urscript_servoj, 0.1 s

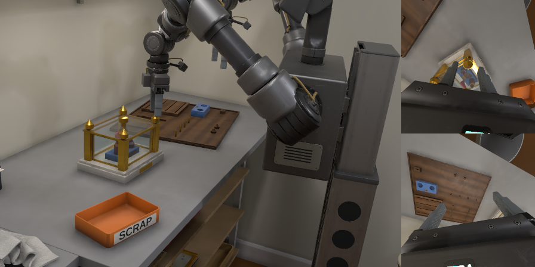R joints 156 41 -119 128 -75 48 143, 365 -286 1083, 0 0 -100, -46 89 0, 110. L joints 133 -2 -122 97 -51 39 -137, 489 13 970, 0 0 -100, -55 84 0, 46. Torso joints 602. Base. Camera 47 1338 1423, 20 -91 -35, -97 -25 8
servoj([2.7246, 0.7143, -2.0844, 2.2306, -1.3094, 0.8387, 2.4952]) # right
rq_move(0) # right
servoj([2.3182, -0.0356, -2.1324, 1.6845, -0.8951, 0.6758, -2.3929]) # left
rq_move(149) # left
set_torso([0.602])
set_base([0.000, 0.000, 0.0000])

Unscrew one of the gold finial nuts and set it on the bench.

servoj([2.7253, 0.7148, -2.0840, 2.2316, -1.3093, 0.8390, 2.4960]) # right
servoj([2.2790, -0.0399, -2.1403, 1.7031, -0.8835, 0.6237, -2.3786]) # left
set_base([0.000, 0.000, -0.0003])
